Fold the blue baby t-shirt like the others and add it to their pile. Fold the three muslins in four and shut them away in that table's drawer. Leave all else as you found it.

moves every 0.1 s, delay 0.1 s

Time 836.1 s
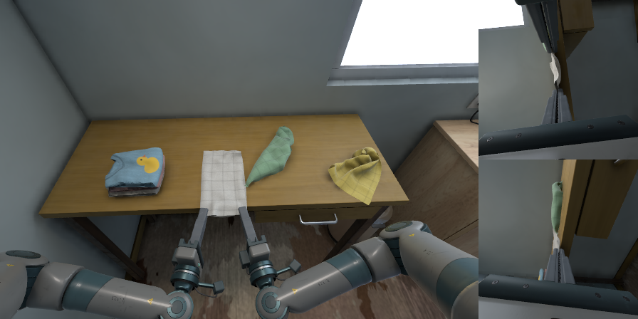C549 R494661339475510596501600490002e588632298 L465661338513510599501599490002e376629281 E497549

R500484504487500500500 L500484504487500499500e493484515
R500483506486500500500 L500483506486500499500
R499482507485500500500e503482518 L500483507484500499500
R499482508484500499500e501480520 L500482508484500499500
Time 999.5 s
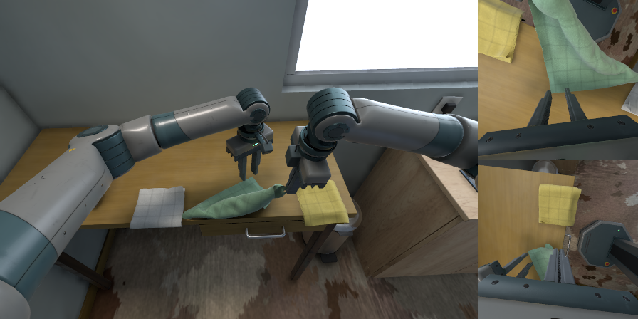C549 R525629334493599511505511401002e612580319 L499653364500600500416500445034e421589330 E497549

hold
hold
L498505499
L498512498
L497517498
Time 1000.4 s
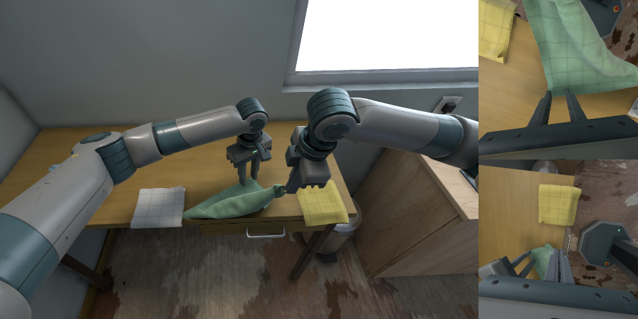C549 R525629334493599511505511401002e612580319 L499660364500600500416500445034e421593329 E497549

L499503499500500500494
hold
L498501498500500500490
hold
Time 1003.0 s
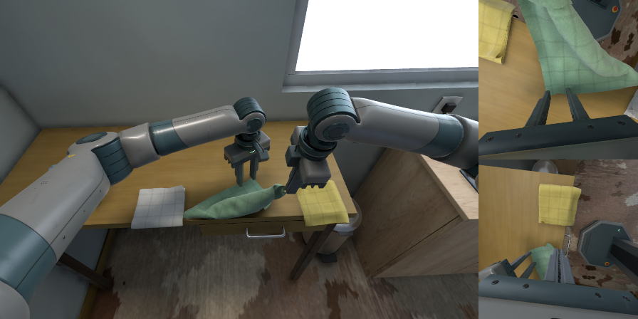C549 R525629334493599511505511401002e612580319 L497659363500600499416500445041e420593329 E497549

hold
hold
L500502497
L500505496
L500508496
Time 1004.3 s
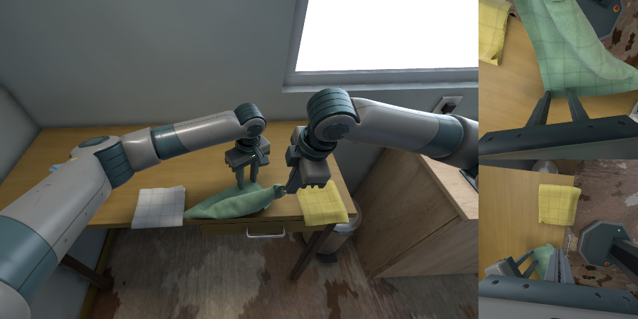C549 R525629334493599511505511401002e612580319 L498662362500600499416500445034e420595328 E497549

hold
L498502498500500500496
hold
L498502498500500500494
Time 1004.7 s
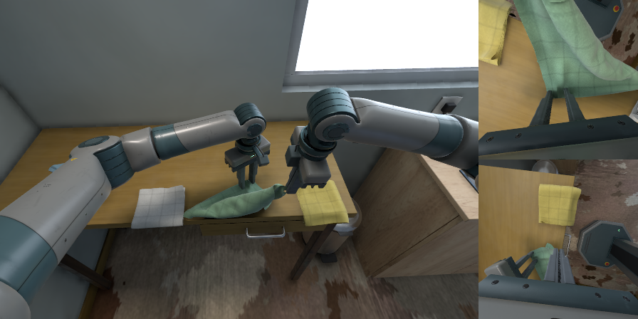C549 R525629334493599511505511401002e612580319 L498662362500600499416500445030e420595328 E497549

hold
L498502498500500500496
hold
L498502498500500500495
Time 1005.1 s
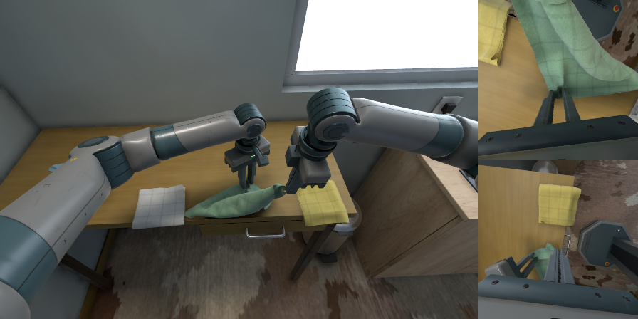C549 R525629334493599511505511401002e612580319 L498662362500600500416500445020e420595328 E497549

hold
L498502498500500500495
hold
L497502498500500500495
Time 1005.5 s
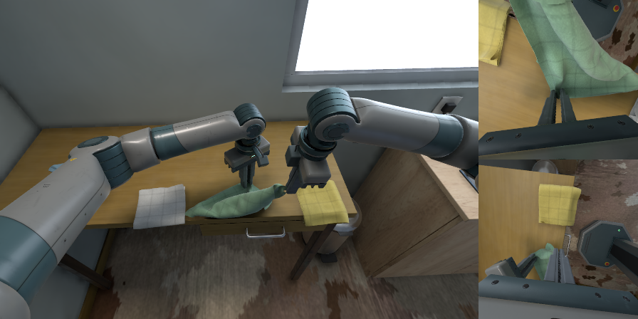C549 R525629334493599511505511401002e612580319 L498662362500600500416500445011e419595328 E497549

L497502498500500500495
hold
hold
hold
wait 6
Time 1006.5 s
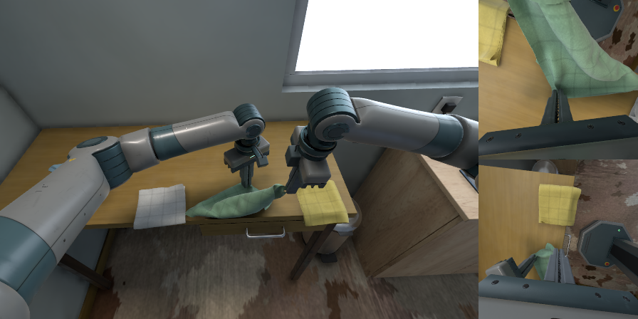C549 R525629334493599511505511401002e612580319 L497662362500600500416500445003e419595328 E497549

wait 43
R499498499 L497499498500499500500
R499496499 L496495497500497500500
R499494499 L495489497500496500495
R498492499501500501500 L495483496500495500500
R498489499 L494478495500494500500
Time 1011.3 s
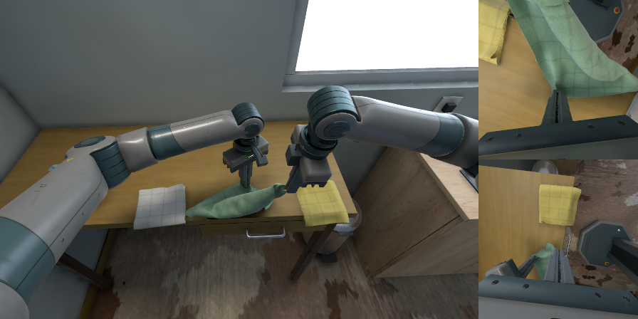C549 R525628334493599511505511401002e612580319 L496660361500600500418500443002e418595327 E497549

R498487499501500501500 L493475493500492500500
R497486499501500501500 L490473492500492500500
R497485499501500501500 L488471491500491500500
R496484499502500502500 L486470491501490499500
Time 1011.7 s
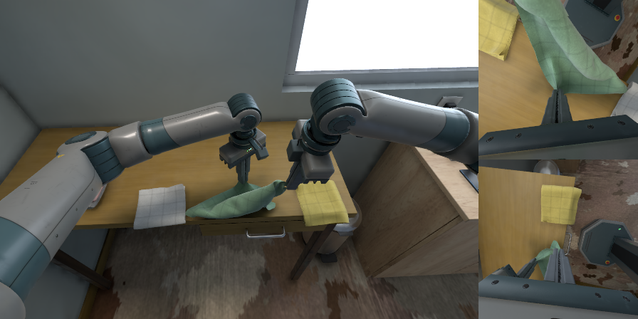C549 R524624334491599512505513401002e612578320 L494652359500600500423500436002e415592328 E497549

R496482498503500503500 L486468490502488498500
R496480498504500503500 L483467488503486497500e476489499
R496478498504499503500 L481465486504484496500e470481499
R495477499504499504500 L477464485504484496500e466475499
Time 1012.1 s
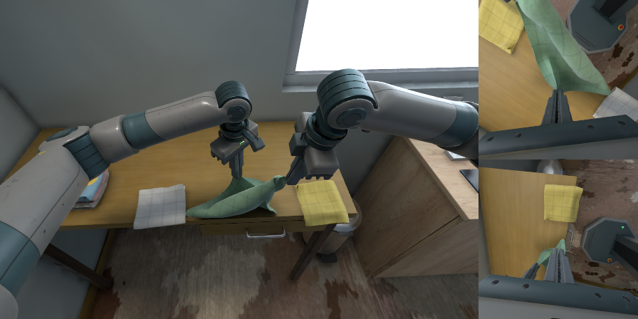C549 R523618334488598516504516401002e613575320 L489641356503600504434505425002e408589328 E497549

R494476499504499504500 L476464484504484495500e465476497
R493476498505499504500 L475464483504484495500
R493476498505499504500 L474465483505483495500e465480493
R493478498504499504500 L474468482505483495500e464476492
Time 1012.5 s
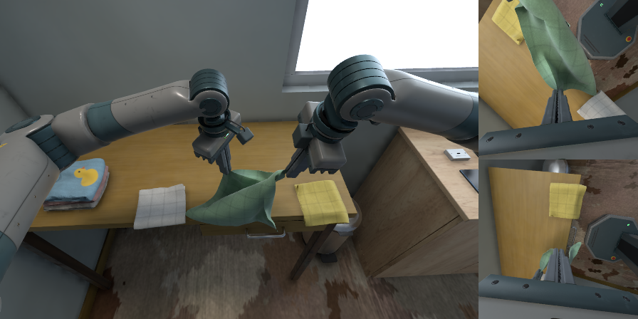C549 R522610334483596521505522403002e613571321 L481629351507599511450513415002e397581327 E497549

R493479498504499503500 L474470482504484495500e466477491
R493481498503500503500 L474473482503485493500
R493483498503500502500 L474474482503485492500
R493484497502500502500 L473476481503485491500
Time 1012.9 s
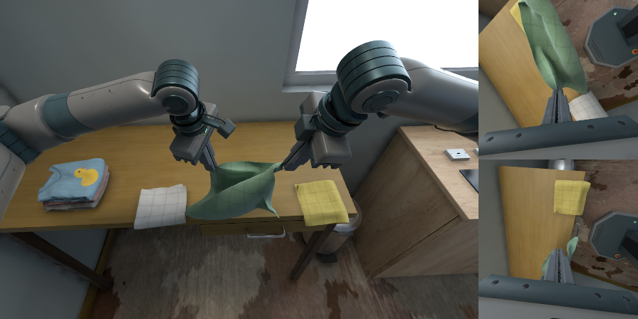C549 R520603334479595525504526404002e613568322 L472619345512598518468521408002e384574324 E497549

R492485496503499502500 L474477481503485491500
R492486495 L474479481503486492500
R492487495502499502500 L475481481503486492500
R493489496502500502500 L477483483503487493500
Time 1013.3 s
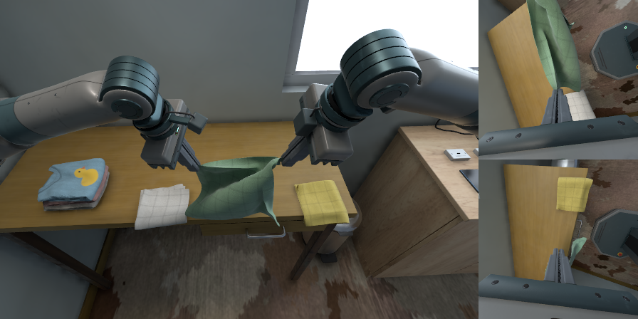C549 R517599333477593527505529404002e612565323 L464611339518595525487527405002e372572317 E497549

R494491496 L479486484502489493500
R495493496502500501500 L483489487502491494500
R496494497 L486492489501493496500
L492495493
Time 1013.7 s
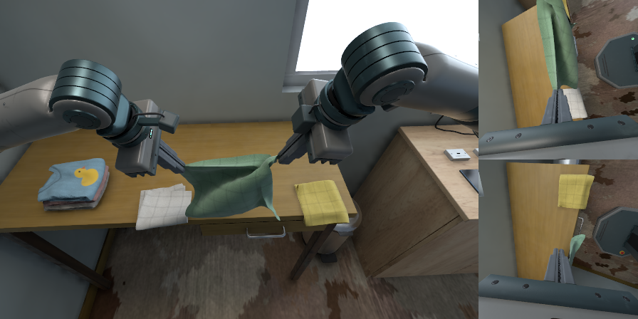C549 R515596332475592529504531405002e610563325 L457607334522593530502530405002e363571310 E497549

L497497496500498499500
hold
hold
hold
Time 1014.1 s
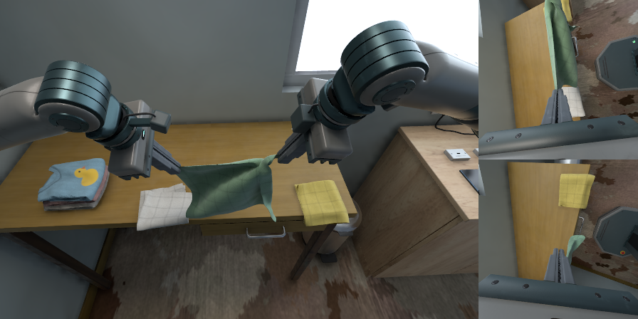C549 R515595332475592530504532405002e609563325 L455606333523592531505530405002e360571308 E497549

hold
hold
hold
R501499498
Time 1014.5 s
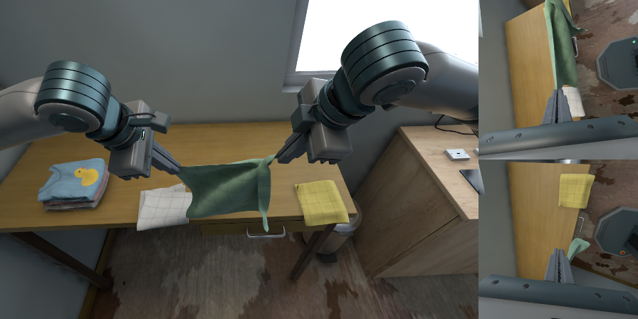C549 R515595332475592530504532405002e609563325 L455606333523592531505530405002e360571308 E497549

hold
hold
hold
hold
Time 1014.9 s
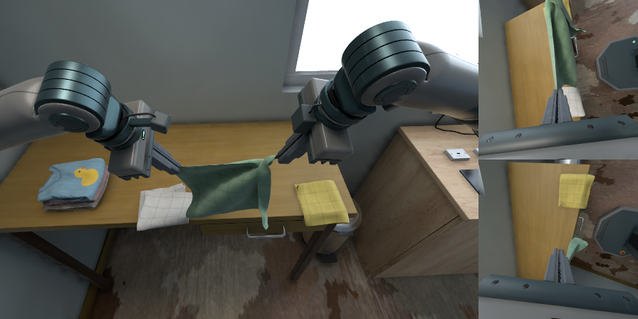C549 R515595332475592530504532405002e610563325 L455606333523592531505530405002e360571308 E497549

hold
hold
hold
hold
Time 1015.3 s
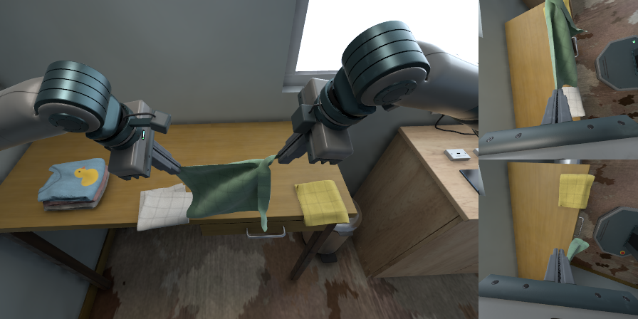C549 R515595332475592530504532405002e610563325 L455606333523592531505530405002e360571308 E497549

hold
hold
hold
hold
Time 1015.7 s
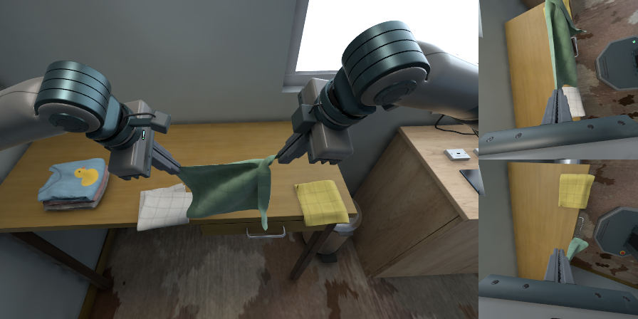C549 R515595332475592530504532405002e610563325 L455606333523592531505530405002e360571308 E497549

hold
R500505499 L500501499
R500511499499500499500 L500502500
R501519500499500498500 L500504500499500500500
R500524501498501497500 L500505501
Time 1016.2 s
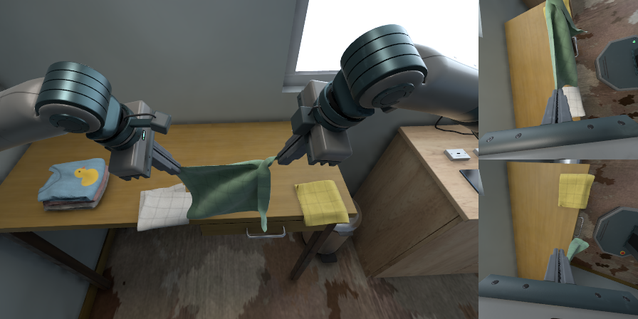C549 R515597332475592529504531405002e610564325 L455607333523592531505530405002e360571308 E497549

R500529502498501497500 L501506502498500500500
R500530503498501497500 L501507504
R500527504499501496500 L501507506498500500500
R501522506500501496500 L501507508498500500500
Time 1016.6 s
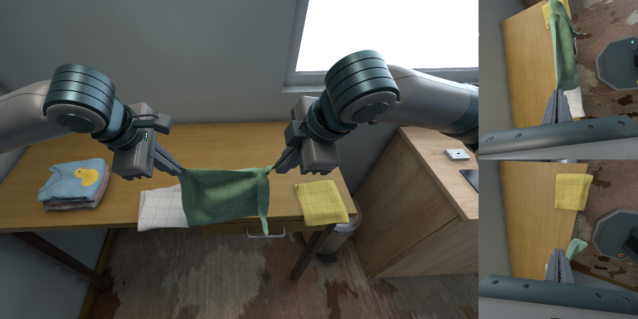C549 R515606333479594527505529404002e609570325 L455609334523593529505528404002e360573308 E497549

R500516511504502496500 L501506511497500500500
R500512517507502497500 L500505514496499499500
R500509525509502497500 L500504519496499499500
R501508530510501497500 L501504523496500499500
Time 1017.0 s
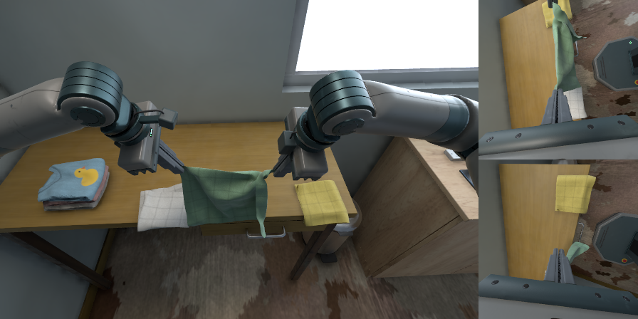C549 R515613337484594530504531405002e607573325 L456611338523594525505525403002e361574308 E497549

R501507534510501497500 L501504526496500500500
R501507535510501497500 L501504527496500500500
R501507534511502497500 L501505526496500500500
R501508532512502498500 L500506525496500500500
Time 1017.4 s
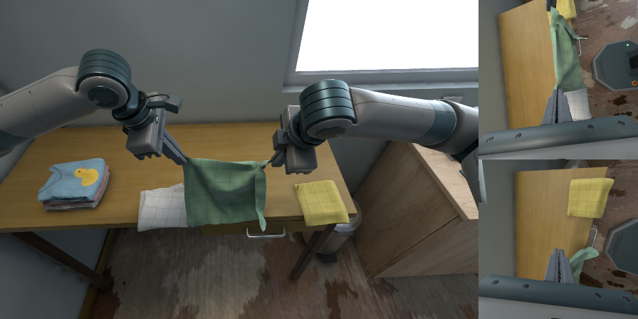C549 R515616348488591540504541409002e605575325 L456613347523595520505519402002e363575310 E497549

R502510529513502498500 L500509524495500500500
R502512527514502498500 L501511524495500501500
R502514526515502498500 L502513524494499501500
R502515526515502498500 L501515524494499501500
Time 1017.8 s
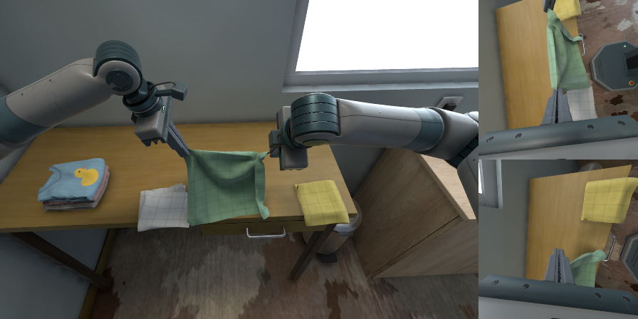C549 R516620359491584553504554416002e605579325 L456616356523596514505513401002e367576312 E497549

R502516525515502498500 L501516523494499501500
R502517523515502498500 L501518522495500501500
R502516521514501499500 L501517520495500501500
R502515518512501499500 L501516518496500501500
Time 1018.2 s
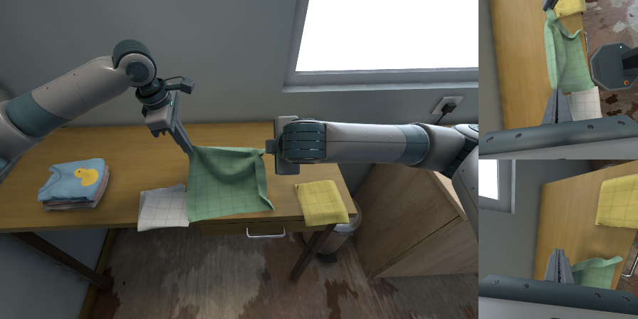C549 R516625368495574567503567426002e604585323 L456622364522597506505505400002e372577316 E497549

R502512515510501499500 L501513514497500501500
R501509510508501499500 L500510511498500501500
R500505506 L500506506
L500502502499500500500
